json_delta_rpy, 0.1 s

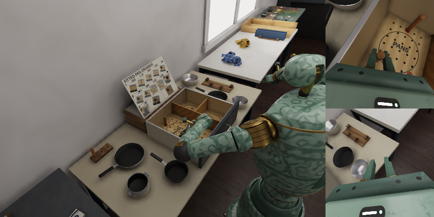R 551 -383 948, 70 -19 -69, -26 -97 0, 26. L 496 356 826, 50 44 -74, 66 -75 0, 19. Base. Camera -280 779 1768, 72 -29 -63, -43 -90 -8

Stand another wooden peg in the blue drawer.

{"left": {"position": {"x": 0.2, "y": 0.5, "z": -3.4}, "rotation": {"roll": 0.2, "pitch": -0.3, "yaw": -0.3}, "grip": 0.00}}
